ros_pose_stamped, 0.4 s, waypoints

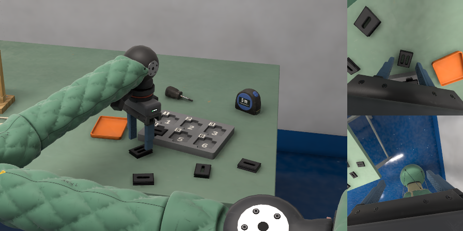R 542 39 300, 0 0 -100, 0 -100 0, 110. L 543 642 40, 0 0 -100, 52 85 0, 58. Camera -640 161 784, 84 28 -47, 33 -94 2
right_pose: {position: {x: 0.5419, y: 0.0390, z: 0.3000}, orientation: {x: 1.000, y: 0.000, z: -0.001, w: 0.001}}
right_gripper: {position: 0.1100}
left_pose: {position: {x: 0.5427, y: 0.6418, z: 0.0401}, orientation: {x: -0.270, y: -0.963, z: 0.001, w: 0.000}}
left_gripper: {position: 0.0578}

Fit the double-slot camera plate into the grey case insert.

right_pose: {position: {x: 0.5420, y: 0.0393, z: 0.2998}, orientation: {x: 1.000, y: 0.000, z: -0.001, w: 0.001}}
left_pose: {position: {x: 0.5434, y: 0.6410, z: 0.0150}, orientation: {x: -0.270, y: -0.963, z: 0.001, w: 0.000}}
